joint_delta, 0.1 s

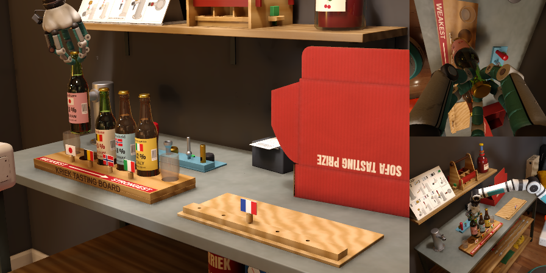R joints -26 35 68 -14 64 91, 709 262 327, 30 -10 -95, 47 -85 24, 22, tips 0 -19 147, 18 -6 147, 12 16 146, -11 15 147, -18 -6 146. Torso joints 712. Camera -522 -933 510, 82 52 -24, 53 -85 -2

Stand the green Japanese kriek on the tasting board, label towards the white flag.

R504555430504510493485t500513494i482507489m492485492r512485490l515507490
